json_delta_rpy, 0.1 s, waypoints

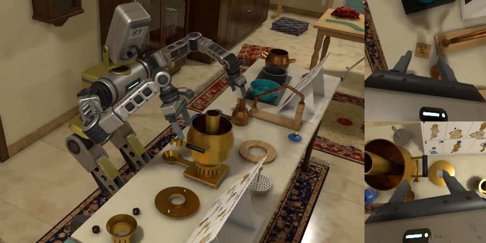R 515 -253 285, 44 9 -89, 21 -98 0, 85. L 457 448 120, 17 39 -91, 92 -40 0, 66. Base. Camera 1059 -1326 1056, -39 76 -52, 87 49 5

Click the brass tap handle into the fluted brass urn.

{"right": {"position": {"x": 0.0, "y": -0.2, "z": -0.2}}, "left": {"position": {"x": 2.5, "y": 10.5, "z": -15.0}, "rotation": {"roll": 0.0, "pitch": 0.0, "yaw": 1.5}}, "base": {"forward": 0.2, "left": -0.1, "turn_left": 0.0}}
